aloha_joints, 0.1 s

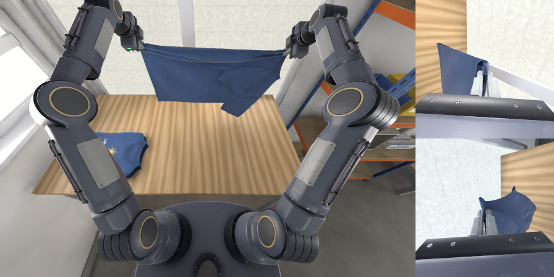R joints 6 39 6 37 -19 57 -98, 736 -350 452, 72 0 -70, -70 0 -72, 5. L joints 4 40 22 36 -38 62 -87, 737 287 480, 72 0 -70, 70 0 72, 7. Torso joints 550. Base. Head 0 54. Camera 47 0 754, 58 0 -82, 0 -100 0
[0.066, 0.696, 0.384, 0.628, -0.665, 1.084, -1.512, 0.07, 0.106, 0.673, 0.113, 0.654, -0.334, 0.990, -1.708, 0.04, 0.550, 0.000, 0.000, 0.000, 0.000, 0.950]

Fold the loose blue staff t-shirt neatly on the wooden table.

[0.085, 0.663, 0.379, 0.709, -0.663, 1.051, -1.484, 0.04, 0.116, 0.647, 0.111, 0.722, -0.332, 0.962, -1.701, 0.00, 0.550, 0.000, 0.000, 0.000, -0.001, 0.949]
